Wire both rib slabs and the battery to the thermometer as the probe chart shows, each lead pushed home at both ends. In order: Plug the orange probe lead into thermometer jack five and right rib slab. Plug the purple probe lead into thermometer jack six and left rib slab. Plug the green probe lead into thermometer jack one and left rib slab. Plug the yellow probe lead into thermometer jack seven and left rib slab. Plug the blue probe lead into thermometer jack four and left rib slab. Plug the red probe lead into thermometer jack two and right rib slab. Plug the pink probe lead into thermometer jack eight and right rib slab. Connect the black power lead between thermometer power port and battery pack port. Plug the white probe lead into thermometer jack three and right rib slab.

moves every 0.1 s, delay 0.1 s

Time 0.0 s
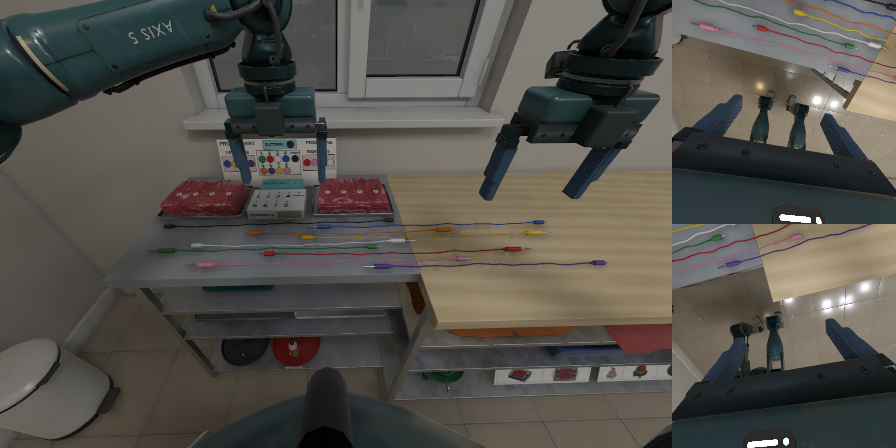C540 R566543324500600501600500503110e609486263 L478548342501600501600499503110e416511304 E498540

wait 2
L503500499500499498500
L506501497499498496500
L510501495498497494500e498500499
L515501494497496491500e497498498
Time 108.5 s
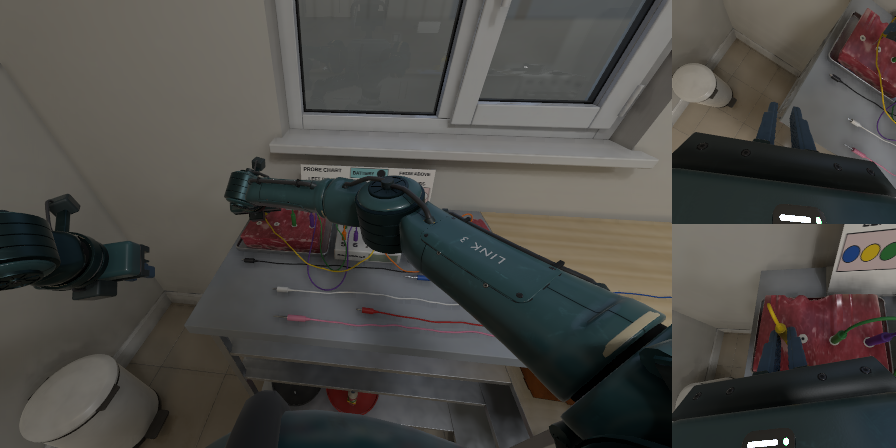C538 R450596396489571570599500515011e519544320 L410584327487582556597500524019e368523242 E486539

R516500504
R509500502
R503500501
hold
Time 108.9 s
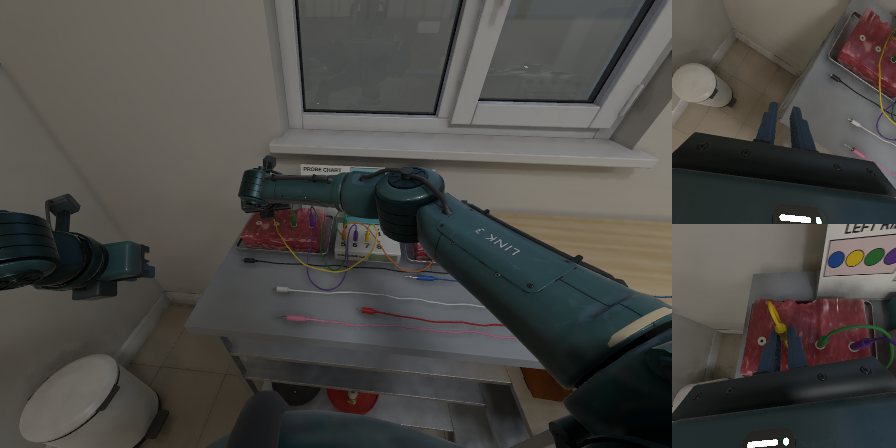C538 R454596397489571570599500516011e524543322 L410584327487582556597500524019e368523242 E486539

hold
hold
R489500498500495500500
R478500497500490500500
R474500497500489500500
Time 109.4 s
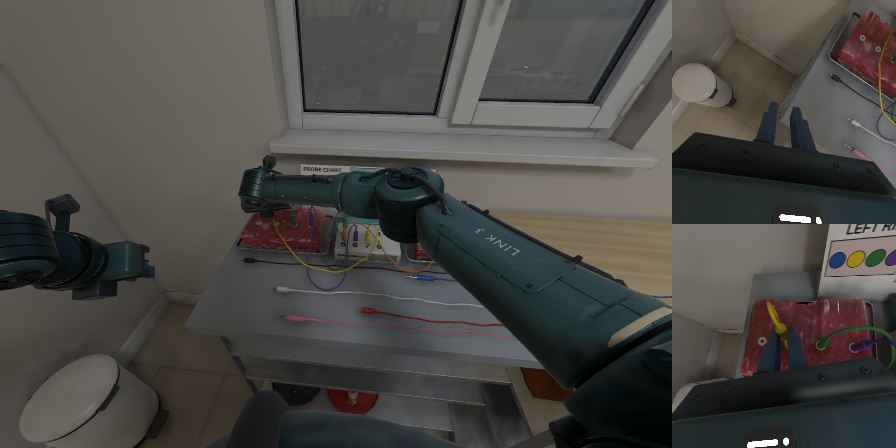C538 R451596397485571569598500521011e522544321 L410584327486582556597500524019e368523242 E486539

R475500497500489500500
R475500497500488500500
R477500497500489500500
R485500498
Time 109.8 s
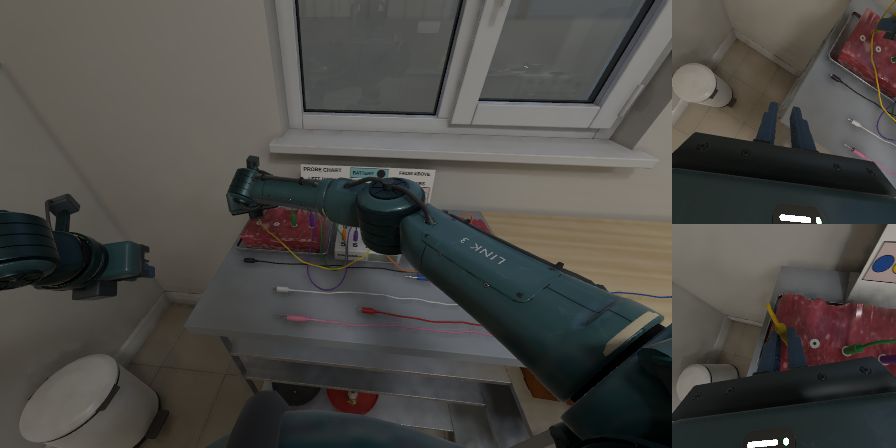C538 R440596396474571565593500537011e514546317 L410584327486582556597500524019e368523242 E486539

R497500500
R510500502500504501500
R521499503500509501500
R525500503500511500500
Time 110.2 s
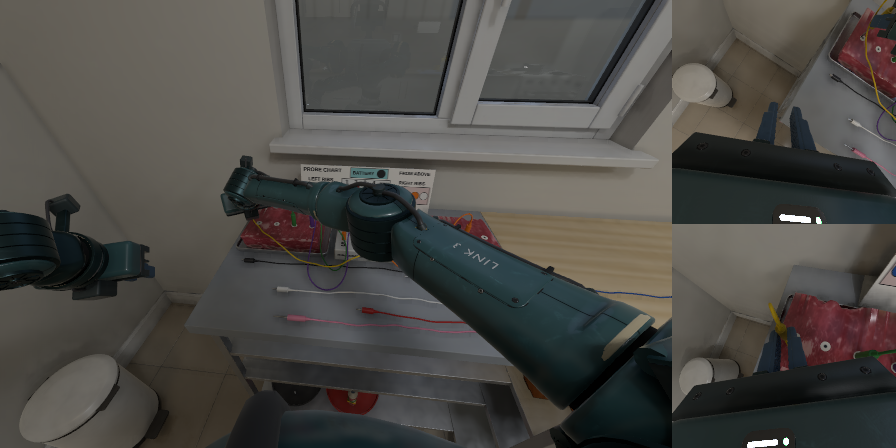C538 R441596396475571566593500536011e517546319 L410584327487582556597500524019e368523242 E486539

R525500503500512499500e513493507
R525500503500512499500e511492506
R524500502500511500500
R516499502
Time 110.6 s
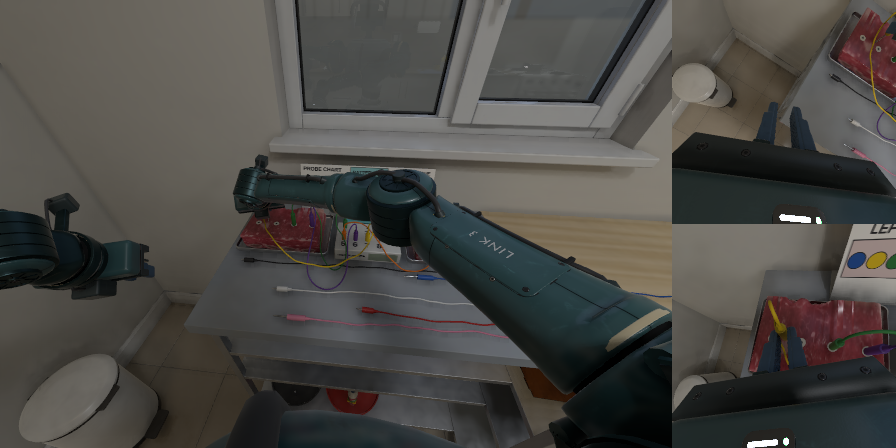C538 R451596397486571569598500519011e523543322 L410584327487582556597500524019e368523242 E486539

R505500501500502500500
hold
hold
hold
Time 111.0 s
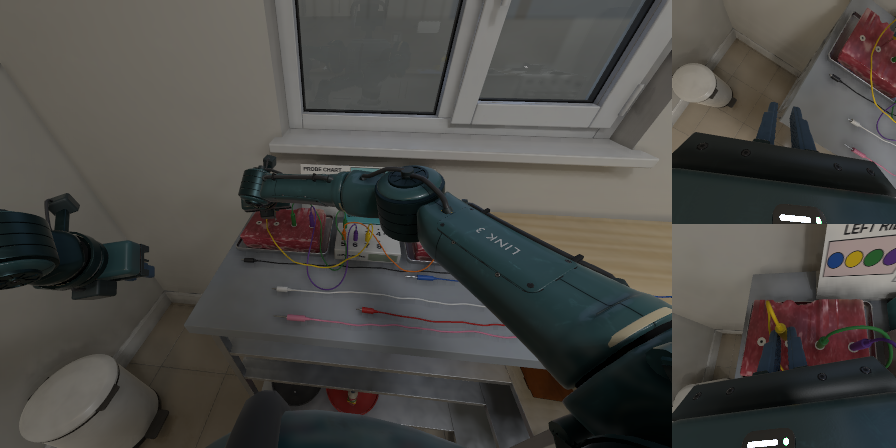C538 R454596398489571570599500515011e524543322 L410584327487582556597500524019e368523242 E486539

R500503498
R500505497
R501506499
R501505500
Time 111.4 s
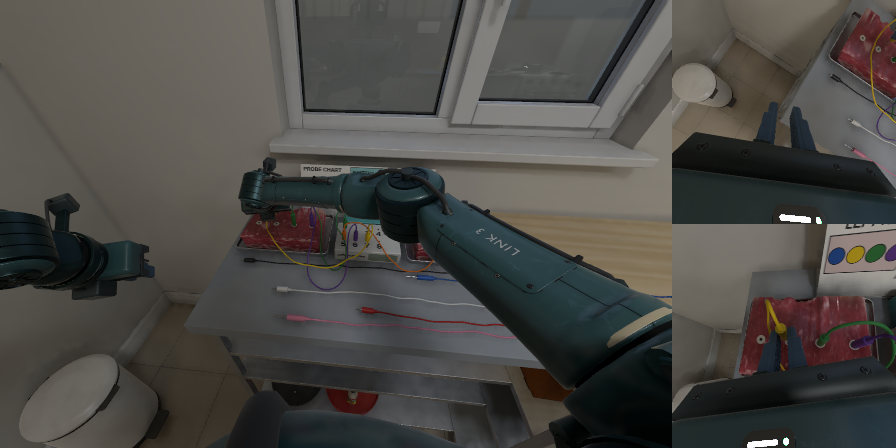C538 R454598397489571570599500515011e524544322 L410584327487582556597500524019e368523242 E486539

R500505500
R499504500
R500503500
hold
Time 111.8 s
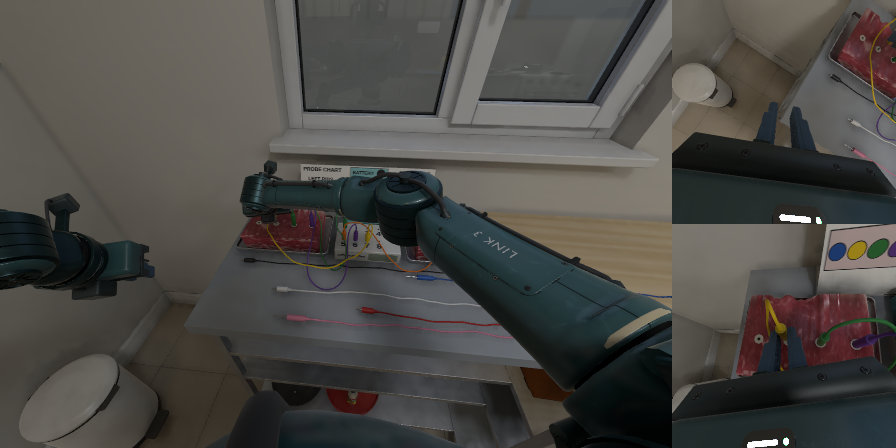C538 R454599397489571570599500515011e524545322 L410584327487582556597500524019e368523242 E486539

hold
hold
R499506500
R499512499
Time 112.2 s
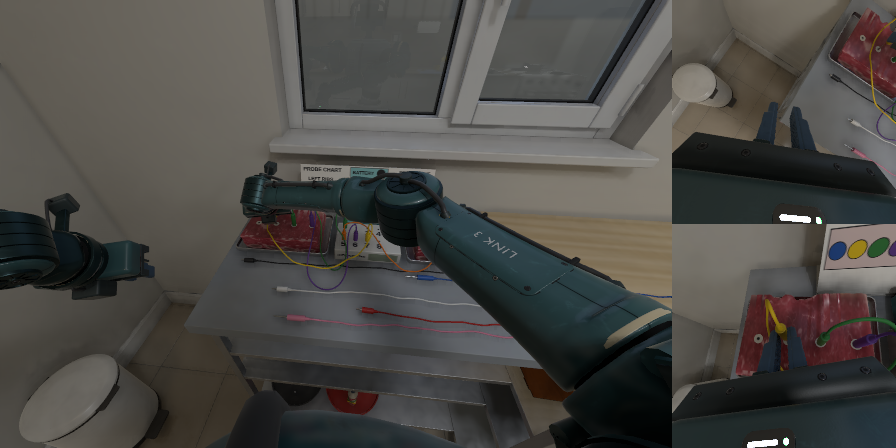C538 R454600397489571570599500515011e524546322 L410584327487582556597500524019e368523242 E486539

R500514499
R500516499
R500517499
R499519499
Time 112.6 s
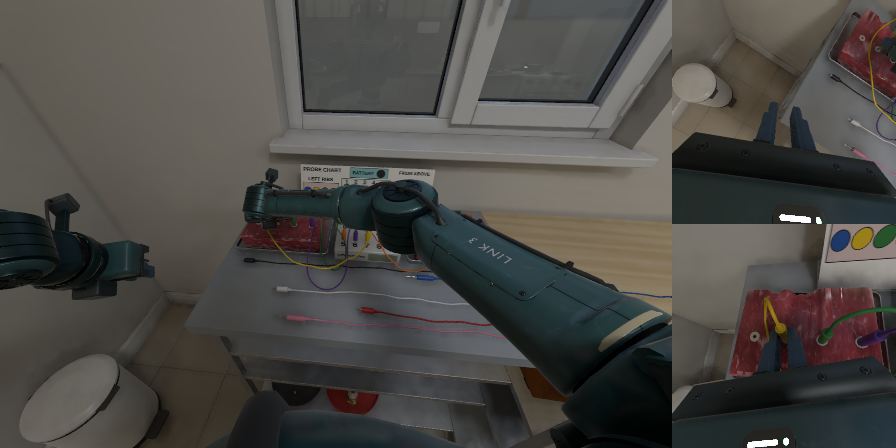C538 R454605397489570571599500515011e523549321 L410584327486582556597500524019e368523243 E486539

R499514499
hold
hold
R499504500
R499500500
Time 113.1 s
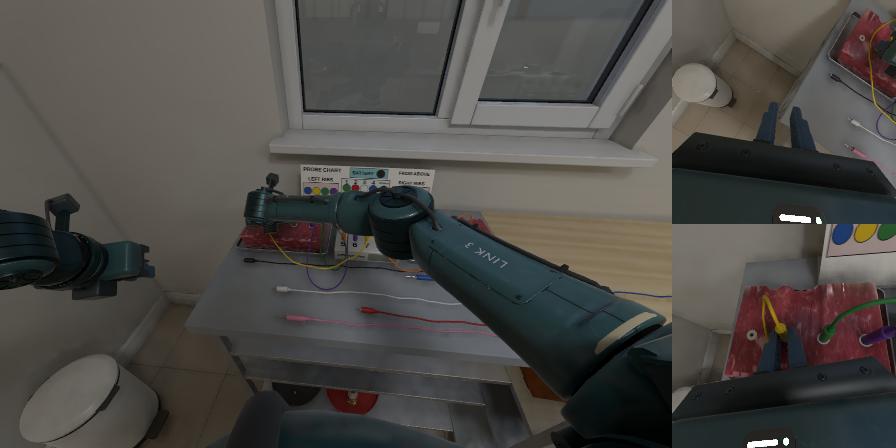C538 R454606397489570571599500515011e522550321 L410584327486582556597500524019e368523243 E486539

R499499499
hold
R499499499
hold
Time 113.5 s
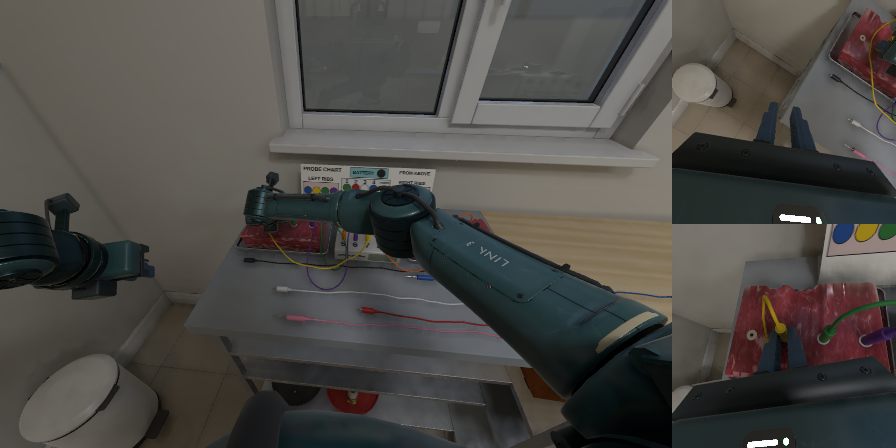C538 R454606397489571570599500515011e522549321 L410584327487582556597500524019e368523242 E486539

R499500499
R499504499
R499508499
R500509499
hold
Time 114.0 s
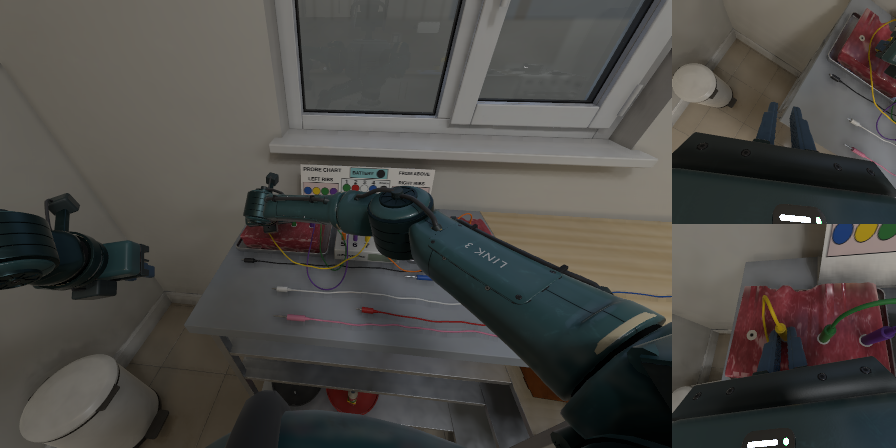C538 R454607397489570571599500515011e522550321 L410584327486582556597500524019e368523243 E486539

R500506499
R499504500498500500514
R499504500498500500508
R500503500
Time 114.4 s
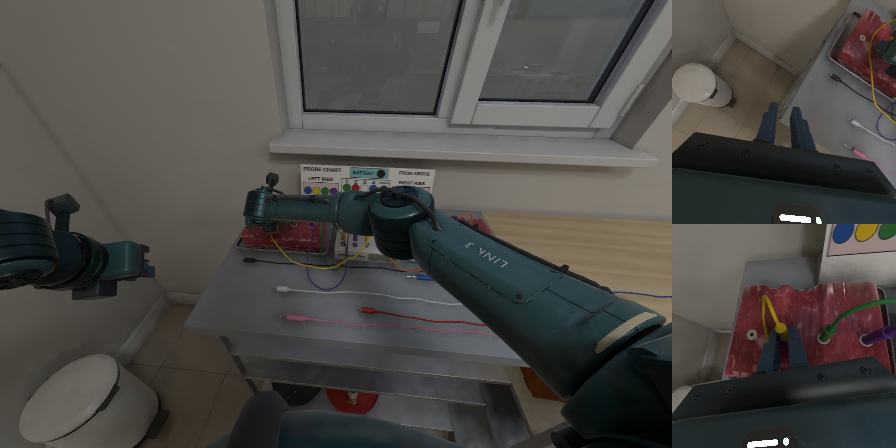C538 R454607397489571570599500515019e522550320 L410584327487582556597500524019e368523242 E486539

hold
R501499500
hold
hold
R501495496 L504501503496504503500
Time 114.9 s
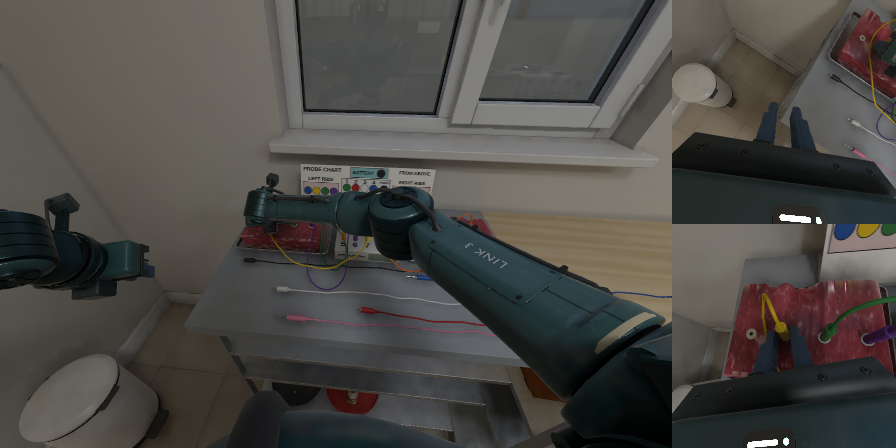C538 R454607397489571570599500515019e522550321 L410584327487582556597500524019e368523242 E486539

R502489491e510488506 L507503506491509507500
R503481485e516480508 L511503510487513510500
R505475480500500499500 L513504511484515512500
R510473478498498497500 L514504512483517513500
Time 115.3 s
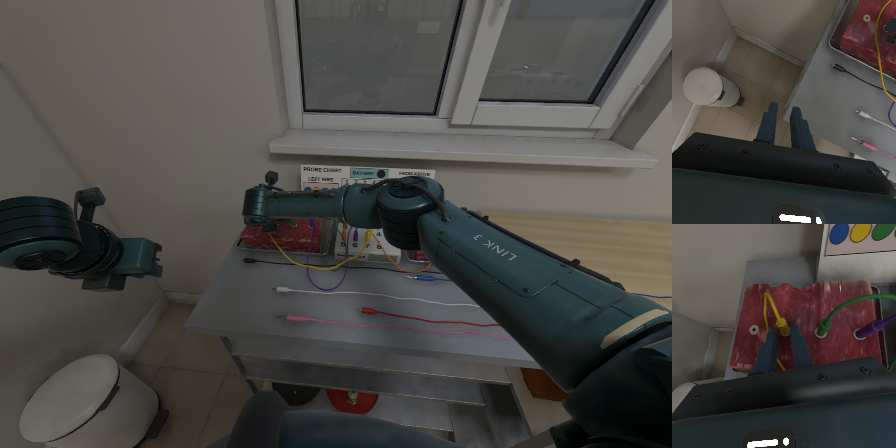C538 R455602392489571570599500515019e528543324 L414585330484588545599513509019e374518255 E486539

R518473480495495494500 L515504513482518514500
R528480486492491489500 L515504514481518514500
R537489493490488485500 L514504514481518514500
R544496499488485482500 L514504514482518514500
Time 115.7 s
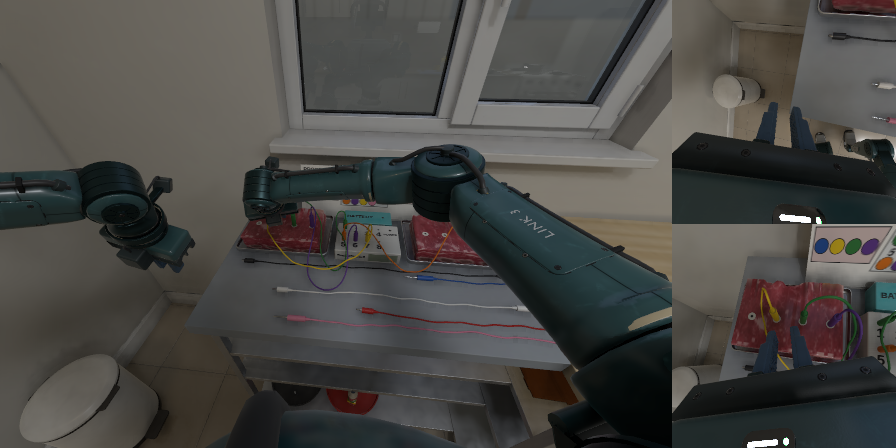C538 R464592384491577563596490526019e541535327 L420587336475593525592531476019e387514272 E486539

R547499502486483480500e526486502 L514503514482518514500
R549500504486483480500 L515503515482518514500e542499533
R549500504486483480500 L516502517482518514500
R550500504486484479500 L518502520482518514500
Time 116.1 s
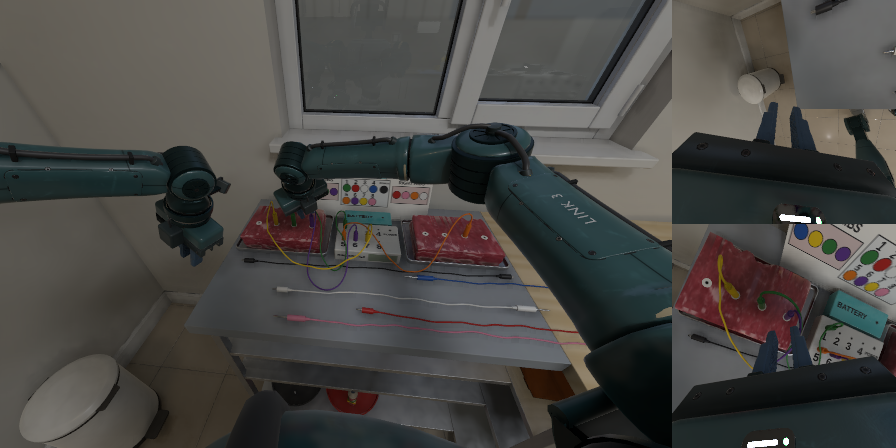C538 R485591385502589546581471551019e551530328 L427589343459591508574538444019e405514287 E486539

R550499504486483479500 L520503522482518514500
R550499504486483480500 L521503523482518514500
R552499504487483479500 L520503523482519514500
R554498505487483479500e508493499 L519502522483517513500
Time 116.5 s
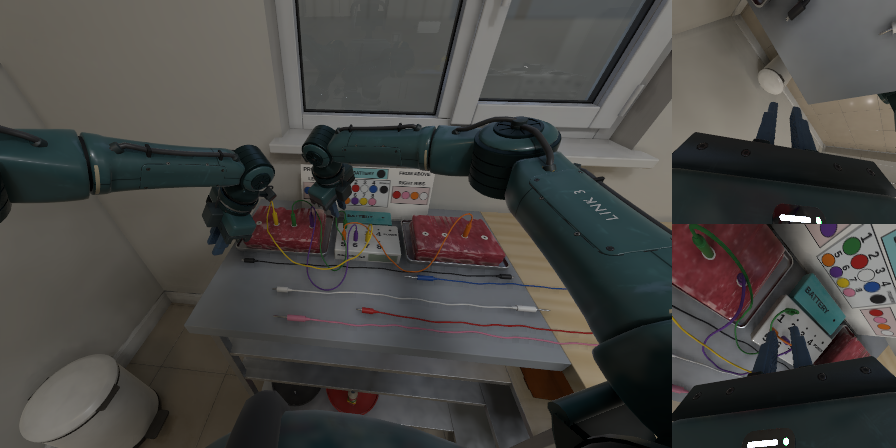C538 R507591387521593530554463576019e557529328 L435590352441581497547531417019e428522298 E486539

R555497506487484480500 L516501519486514511500
R559496507487484481500 L512501514490511508500
R561497507488485481500 L507501509494508505500
R561496507488485482500 L503500505
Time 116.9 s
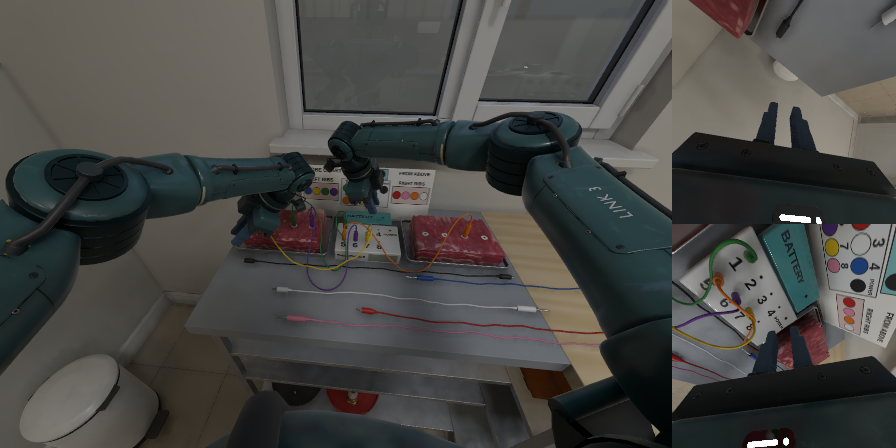C538 R531590389542589520523468592019e562528327 L442591359430571494527518405019e444531300 E486539

R562496508488485482500e516496497 L500500502500501501500
R563496508488485482500e516496497
R562495508488485481500e516497496 L500500500
R556495508489486483500
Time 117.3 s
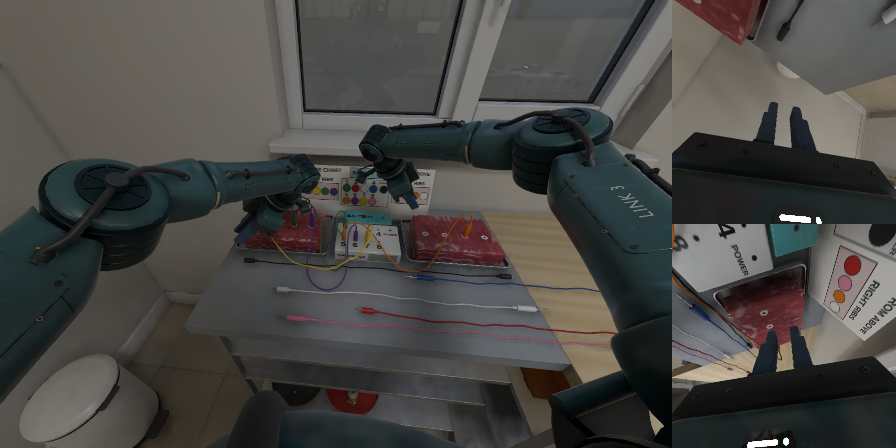C538 R559588393561578516495483598019e570526325 L442591359429570495524518405019e445531300 E486539

R548496507491488486500
R535498505493491490500
R523499503495494493500e510506498
R511499502498497496500e506506499
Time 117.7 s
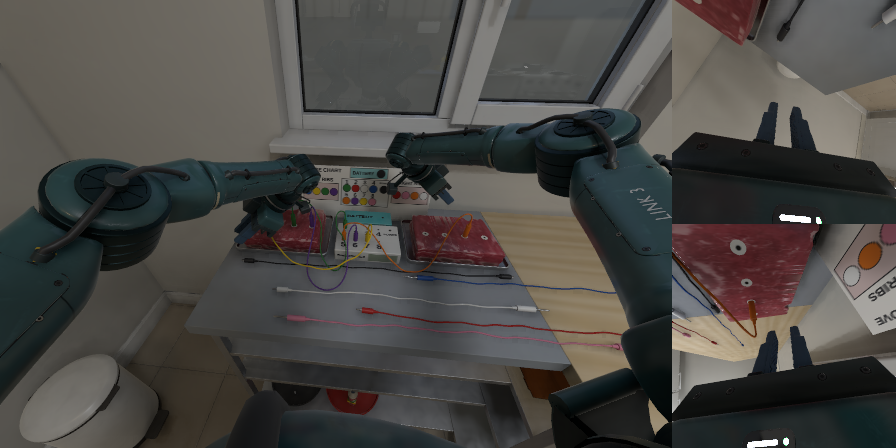C538 R577587395572567518477499597019e575528324 L442591359429570495524518405019e445531300 E486539

hold
hold
hold
hold
hold
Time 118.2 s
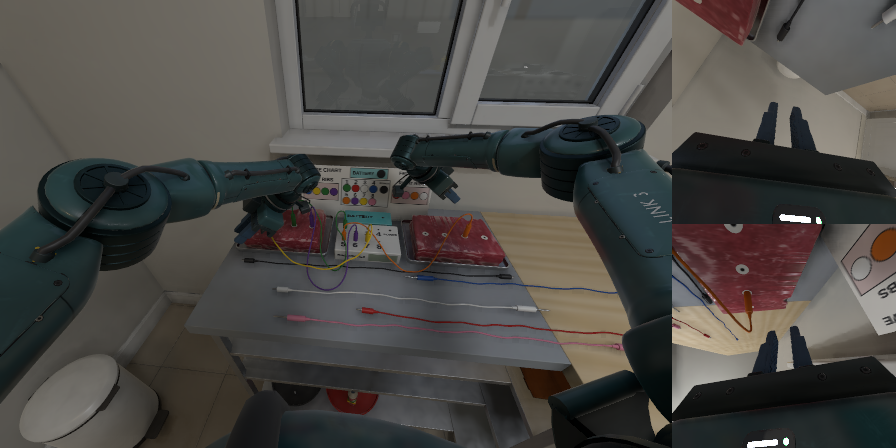C538 R579586396573566518476500597019e576528324 L442591359429570495524518405019e445531300 E486539

L501500500
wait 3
B500499499
B499496498
B497492495
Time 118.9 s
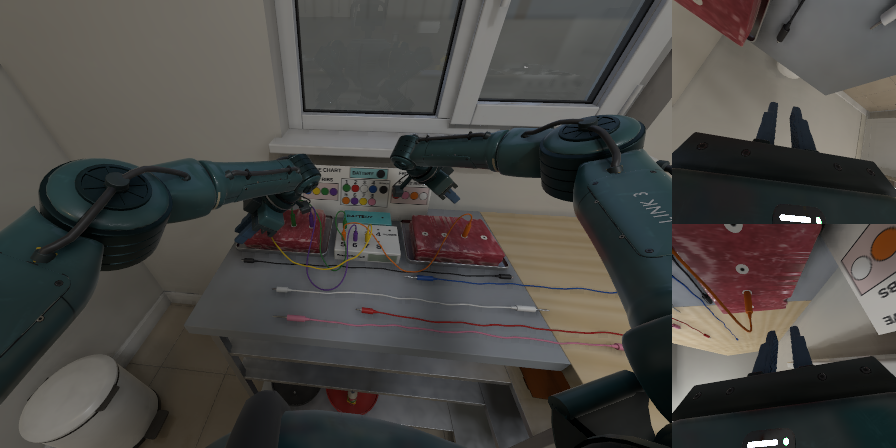C538 R579586396573566518476500597019e576528324 L442591359429570495524518405019e446531300 E486539

B496488492
B495484490
B493480488
B492477486
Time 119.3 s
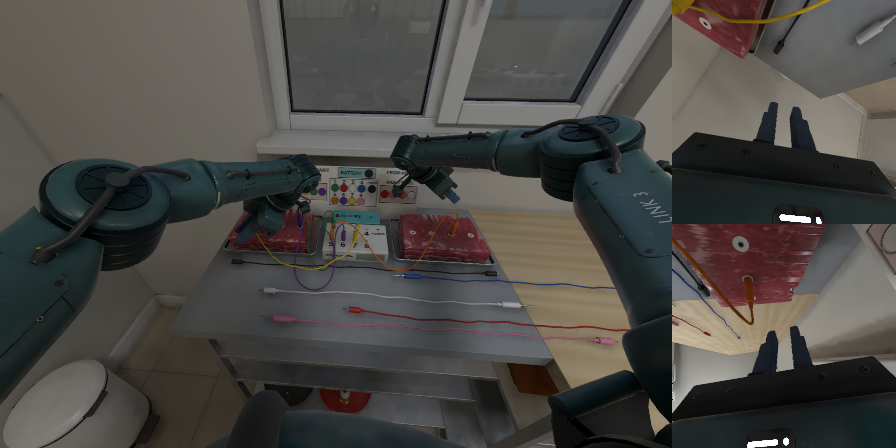C538 R579586396573566518476500597019e576528324 L442591359429570495524518405019e446531300 E486539

B491474483
B490472482
B489469480
B488466479
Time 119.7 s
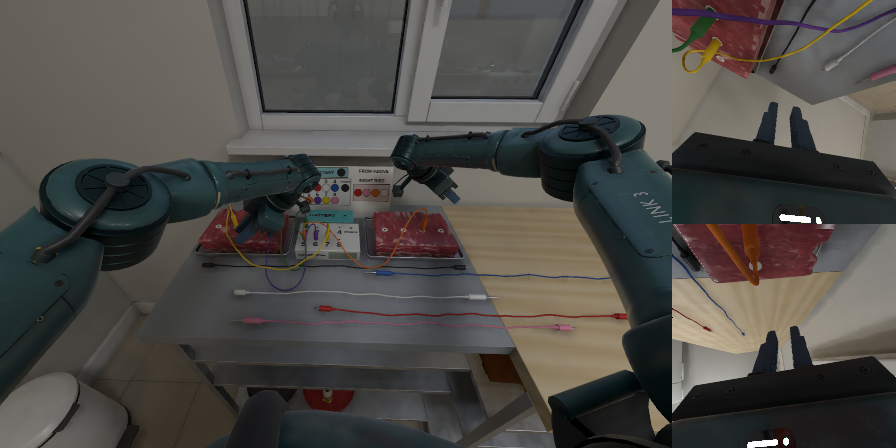C538 R579586396573566518476500597019e576528324 L442591359429570495524518405019e446531300 E486539

B488465478
B487464477
B487463476
B487462476
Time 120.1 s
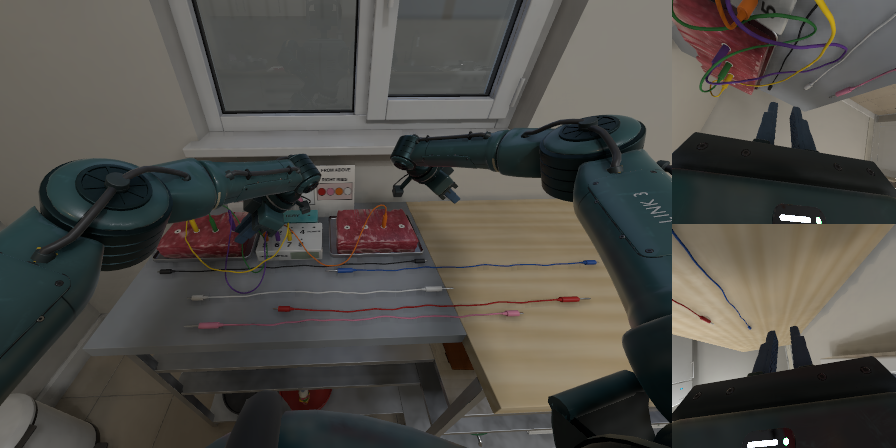C538 R579587396573566519476500597019e576528324 L442591359429570495524518405019e446531300 E486539

B487462476
B486463476
B487464476
L499500500 B488465477
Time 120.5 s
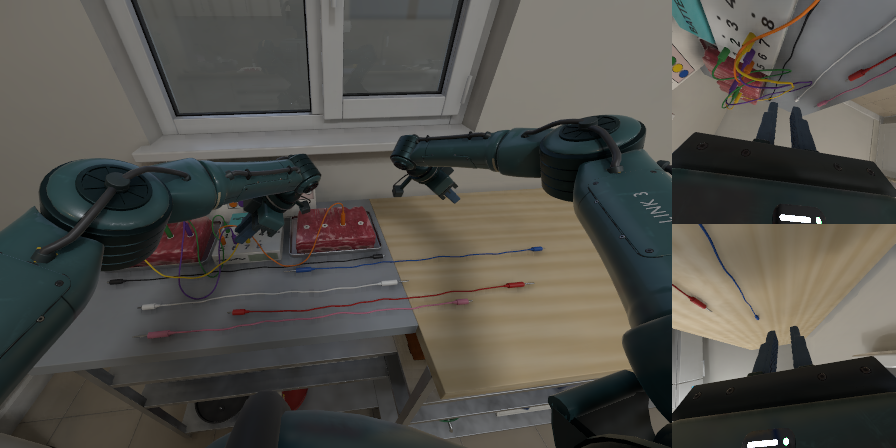C538 R579586396573566519476500597019e576528324 L442591359429570495524518405019e446531300 E486539

B488466479
B489469480
B490471482
B491474483
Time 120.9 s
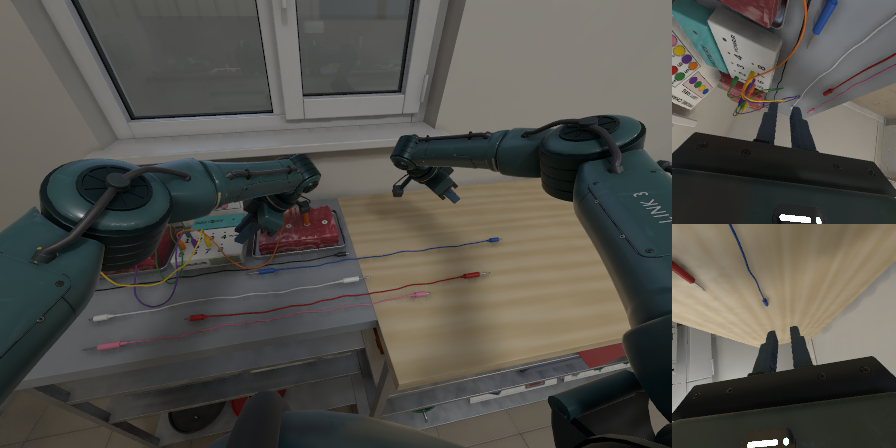C538 R579586396573566519476500597019e576528324 L442591360428570495524518405019e446531300 E486539

B492477485
B494481488
B495484490
B496488493
